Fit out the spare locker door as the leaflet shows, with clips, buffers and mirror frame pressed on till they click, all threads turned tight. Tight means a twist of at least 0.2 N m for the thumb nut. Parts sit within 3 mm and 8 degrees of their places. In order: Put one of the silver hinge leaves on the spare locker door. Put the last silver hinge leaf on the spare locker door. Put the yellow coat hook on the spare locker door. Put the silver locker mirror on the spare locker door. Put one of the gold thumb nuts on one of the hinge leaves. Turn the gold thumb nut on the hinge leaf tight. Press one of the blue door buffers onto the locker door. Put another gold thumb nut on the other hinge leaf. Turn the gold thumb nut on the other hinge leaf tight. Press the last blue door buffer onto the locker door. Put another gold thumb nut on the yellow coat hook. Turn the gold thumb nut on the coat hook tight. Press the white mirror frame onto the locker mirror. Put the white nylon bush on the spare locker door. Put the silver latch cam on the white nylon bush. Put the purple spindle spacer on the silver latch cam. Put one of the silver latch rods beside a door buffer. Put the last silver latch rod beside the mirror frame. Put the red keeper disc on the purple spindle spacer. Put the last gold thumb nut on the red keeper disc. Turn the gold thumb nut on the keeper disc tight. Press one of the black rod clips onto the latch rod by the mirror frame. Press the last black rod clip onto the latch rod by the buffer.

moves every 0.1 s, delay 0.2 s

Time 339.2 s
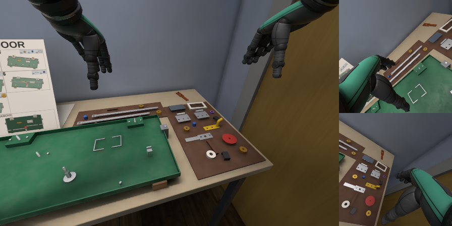C534 R560518345499600501488499599096t515488623i521606624m504606625r487607622l472604602e611490253 L458527339500600499512499401096t515512623i521394624m504394625r487393622l472396602e398516270 E493521

hold
R500496499 L500496499
R500489498e499489496 L500489498e505502503
R500480497501500500500e498478494 L500480498501500500500e508499504
R500474497e497471493 L500474497e510492502
R501474498e496471495 L500473497e511489502
R500476500e496473497 L501476500e510487501
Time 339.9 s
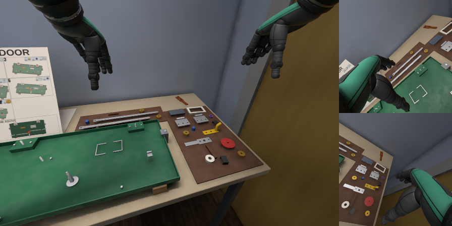C533 R559517347499600501488499599096t515488623i521606624m504606625r487607622l472604602e610491254 L457526341500600500512500401096t515512623i521394624m504394625r487393622l472396602e400521273 E493521

R500480501e497475497 L500480502e508487499
R500481501e498476497 L500481502e507487498
R500480500e497475497 L500480500e507486498
R500479500e497476498 L500480500e508487499
R500482500e497478499 L500482500e508489499
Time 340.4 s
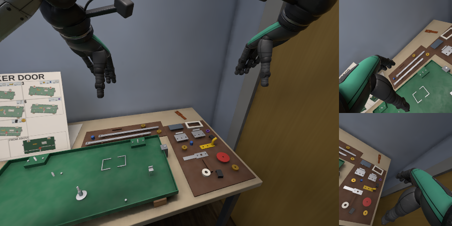C529 R558519354499600501488499599096t515488623i521606624m504606625r487607622l472604602e607491259 L456528348500600500512500401096t515512623i521394624m504394625r487393622l472396602e404529280 E493521

R499485502e498479500 L500485501e508491499
R500490502e499480500 L500491502e507494499
R500496502499500500500 L500497502499500500500e506501500
Le505505502
R500501501500500500500
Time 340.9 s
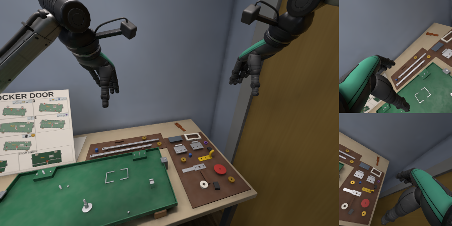C527 R558524359499600501488499599096t515488623i521606624m504606625r487607622l472604602e605491263 L456533353500600500512500401096t515512623i521394624m504394625r487393622l472396602e408536284 E493521

hold
hold
E498502
L500499499 E482515
R500499499 E454538
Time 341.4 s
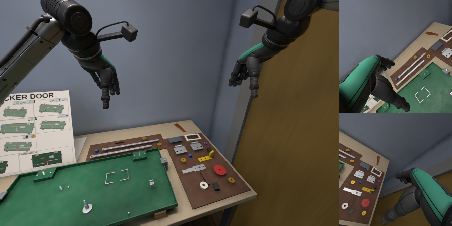C527 R558524360499600500488500599096t515488623i521606624m504606625r487607622l472604602e605490264 L456533353500600499512499401096t515512623i521394624m504394625r487393622l472396602e409537285 E493521

E428559
E417568
E430558
E457536
hold
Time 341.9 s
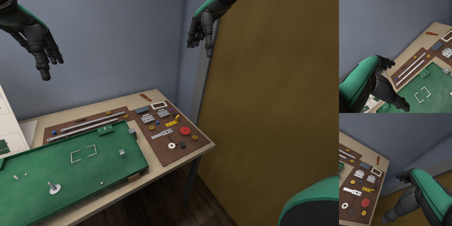C540 R518520373499600500460499592096t515488623i521606624m504606625r487607622l472604602e591486295 L422529338500600499540499408096t515512623i521394624m504394625r487393622l472396602e397533259 E476535

hold
hold
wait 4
Ri501500500r500495501
Rm501500500r500472499l501485506
Ri502500500m502500500r501441477l505454502
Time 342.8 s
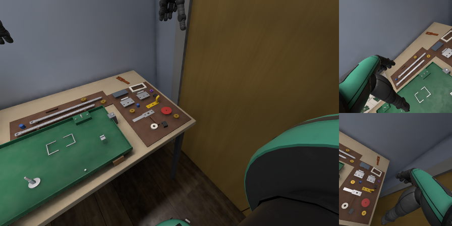C545 R503518376499600500451499587096t515488623i521606624m504606625r487607622l472604602e583484305 L411528331500600499550499413096t515512623i521394624m504394625r487393622l472396602e394531249 E470540

Rr502443452l507438477
Rr504470449l505456453
Rl502485461
Rl501501480
Rl501500495
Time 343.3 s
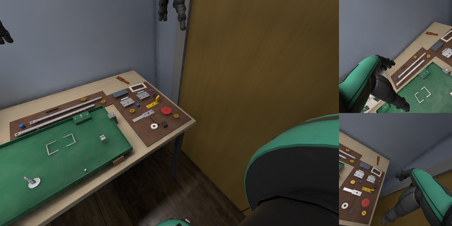C545 R503518376499600500451499587096t515488623i523605624m506606625r490540577l478539580e583484305 L411528331500600499550499413096t515512623i521394624m504394625r487393622l472396602e394531249 E470540

Rr500500499l501500498 B501500502
Rl500500499 B505501511
B511503524
B516504538
L496502502 B522505551
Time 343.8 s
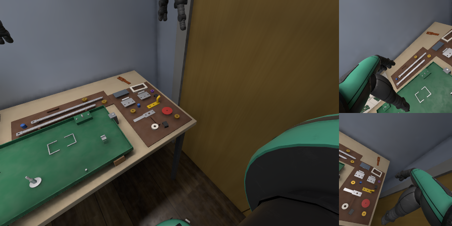C545 R503518376499600500451499587096t515488623i523606624m506606625r490540566l479539560e583484306 L411527331500600500550500413096t515512623i521394624m504394625r487393622l472396602e394531250 E470540

B526507561
B529508568
B531509572
B531509574
B530509571
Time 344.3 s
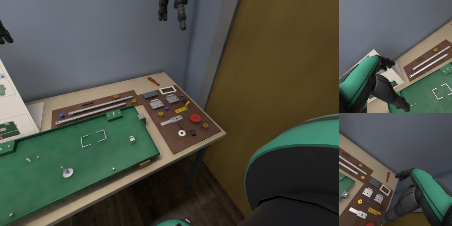C545 R503519376499600500451499587096t515488623i523606624m506606625r490540566l478539560e583484305 L411528331500600499550499413096t515512623i521394624m504394625r487393622l472396602e394531249 E470540

B528507566
B525506557
B520505547
B514504534
B508502519
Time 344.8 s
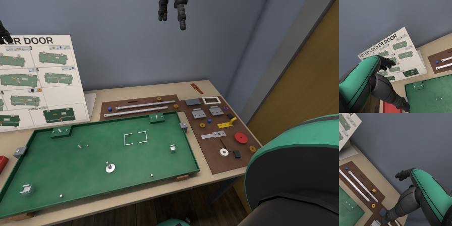C545 R503519376500600500450500587096t515488623i523606624m506606625r490540566l478539560e584484305 L411528331501600499550499413096t515512623i521394624m504394625r487393622l472396602e395531249 E470540

hold
hold
hold
hold
hold
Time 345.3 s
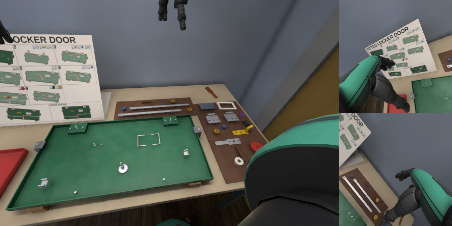C545 R503518376499600500451499587096t515488623i523606624m506606625r490540566l478539560e583484305 L411527331501600499550499413096t515512623i521394624m504394625r487393622l472396602e394531249 E470540

hold
hold
hold
L495503490500499500500e492500489
L488508479500497500500e484500477
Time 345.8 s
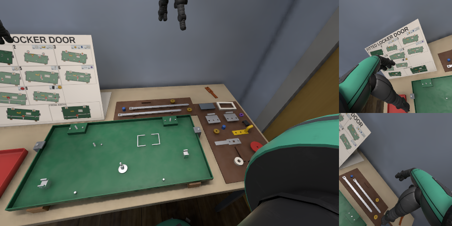C545 R503518376499600500451499587096t515488623i523606624m506606625r490540566l478539560e583484305 L411528331500600499550499413096t515512623i521394624m504394625r487393622l472396602e394531249 E470540

L480513469500495500500e477499463
L477515463500495500500e476497454
L476516460500494500500e479499451
L476516459500494499500e484504453
L476517459499494499500e487508451
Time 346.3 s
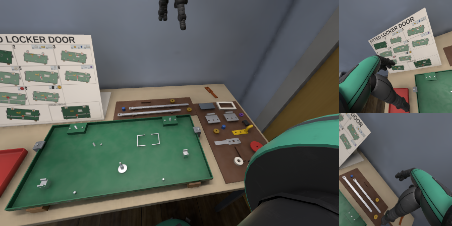C545 R503518376499600500451499587096t515488623i523606624m506606625r490540566l478539560e583484305 L404533319500600500555500416096t515512623i521394624m504394625r487393622l472396602e386531235 E470540

L475516460499494500500
L475516460500494500500
L475516459500494500500
L475516458499494500500
L476516459499494500500
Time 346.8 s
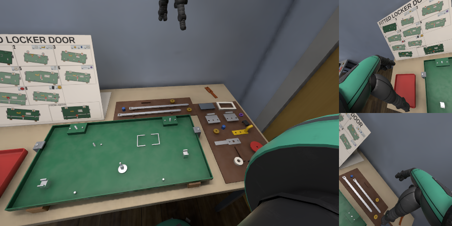C545 R503518376499600500451499587096t515488623i523606624m506606625r490540566l478539560e583484305 L391542297500600500564500423096t515512623i521394624m504394625r487393622l472396602e379534207 E470540

L476516459500494500500
L476516460500494500500
L477515461500495500500
L479514465500495499500
L483511472500496499500
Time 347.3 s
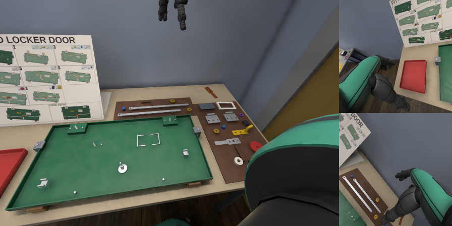C545 R503518376499600500450499587096t515488623i523606624m506606625r490540566l478539560e583484305 L377551274500600500572500431096t515512623i521394624m504394625r487393622l472396602e385528176 E470540

L488508480500497500500
L493504489
hold
hold
hold
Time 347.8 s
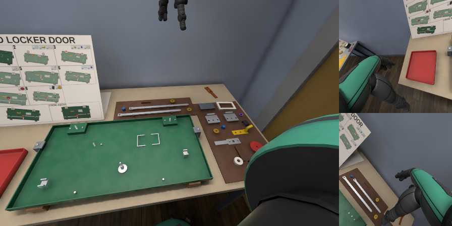C545 R503518376499600500451499587096t515488623i523606624m506606625r490540566l478539560e583484305 L369556261500600500576500435096t515512623i521394624m504394625r487393622l472396602e396520160 E470540

R501500500 L500500500
R506500502500499499500
R515500505500498498500
R525500508500496497500
R536502511500494495500
R545505512499492494500
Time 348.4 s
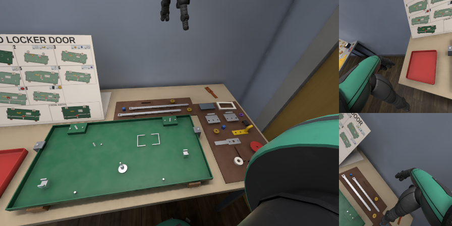C545 R506518377501600500449500586096t515488623i523606624m506606625r490540566l478539560e585485305 L369556261500600500576500435096t515512623i521394624m504394625r487393622l472396602e396520160 E470540

R553509513498490494500
R559514512498487493500
R564521509497485493500
R566528506496483494500
R565533503495480495500
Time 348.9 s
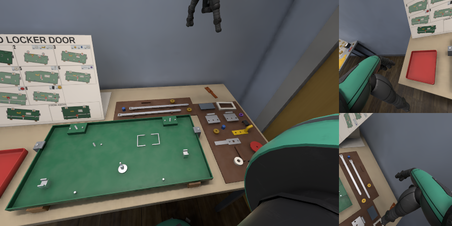C545 R531522383511599500436507576096t515488623i523606624m506606625r490540566l478539560e595496305 L369556261500600500576500435096t515512623i521394624m504394625r487393622l472396602e396520160 E470540

R562540499495478497500
R557545495495477499500
R551549491495476501500
R543551488496475503500
R534551486497475504500
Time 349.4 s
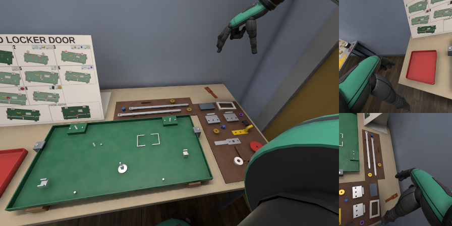C545 R565542384518598498413517547096t515488623i523606624m506606625r490540566l478539560e607518303 L369556261500600500576500435096t515512623i521394624m504394625r487393622l472396602e396520160 E470540

R526549485497477506500
R519545485498479507500
R513539485499481507500
R508532487500485507500
R505525490500489506500
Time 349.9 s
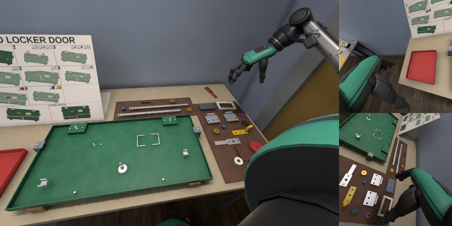C545 R582569377508600500400508504096t515488623i523606624m506606625r490540566l478539560e609540300 L369556261500600500576500435096t515512623i521394624m504394625r487393622l472396602e396520160 E470540

R503517493500492504500
R501508496
R500502499500499500500
hold
hold
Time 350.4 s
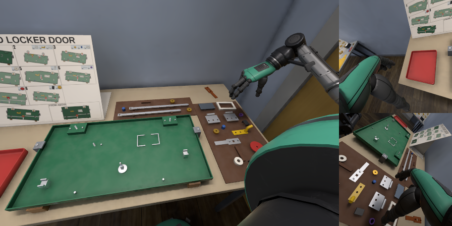C545 R585581372499600501401499485096t515488623i523606624m506606625r490540566l478539560e609547298 L369556261500600500576500435096t515512623i521394624m504394625r487393622l472396602e396520160 E470540

hold
R500509500t500501500i500495501m500498500
R500519500t500507501i500490501m500493500
R500529499t500512502i500486501m500488500
R500534500t500514501i501489500m500488500
R500535500t500510500i501496500m500490500
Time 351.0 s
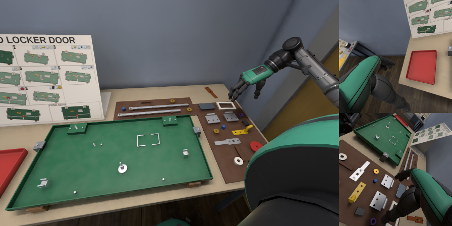C545 R585585372499600501401499485096t515490623i523599625m506603625r490540566l478539560e608549298 L369556261500600500576500435096t515512623i521394624m504394625r487393622l472396602e396520160 E470540

R500532500t500501500i500498500m500495500
R499526500t500499500m500499500
R499518500t500506500i500496500m500498500r500500499l500500499
R500509500t500501500i500499500m500499500r499500500
Rt500503500i500498500m500497500r499500500
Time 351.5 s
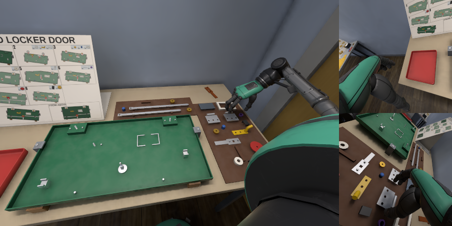C545 R585602372499600500401499485072t515502625i524589626m506590625r490540566l478539560e607555297 L369556261500600500576500435096t515512623i521394624m504394625r487393622l472396602e396520160 E470540

Rt500499500i500502500m501500500r500500501l501500500
hold
R500501500m500501500
R499507501499499500500
R498513502
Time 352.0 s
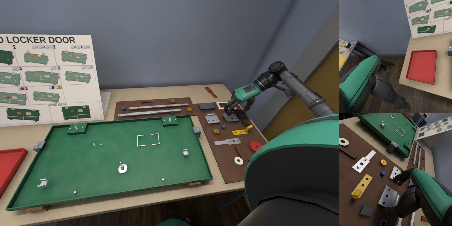C545 R585605372499600501401499485068t515505625i524589626m507588625r490540566l479539559e606556297 L369556261500600500576500435096t515512623i521394624m504394625r487393622l472396602e396520160 E470540

R498517502
R499519501
R500516500500500499500
R500512500
R500506500
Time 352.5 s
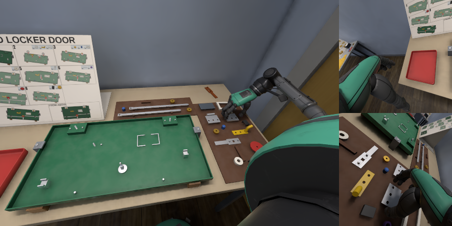C545 R584613373499600500401499484068t515505625i524589626m506589625r490540566l479539559e604558299 L369556261500600500576500435096t515512623i521394624m504394625r487393622l472396602e396520160 E470540

hold
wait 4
R500500500
R500501500
hold
R500501500
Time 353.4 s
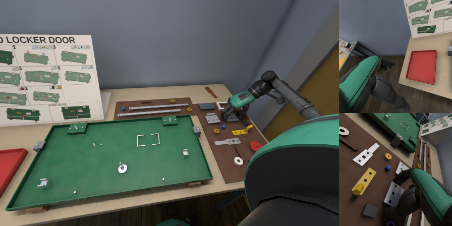C545 R584615373500600500401500484068t515505625i524589626m506589625r490540566l479539559e604559299 L369556261500600500576500435096t515512623i521394624m504394625r487393622l472396602e396520160 E470540

R500501500
R500502500
hold
R500501500
R500501500
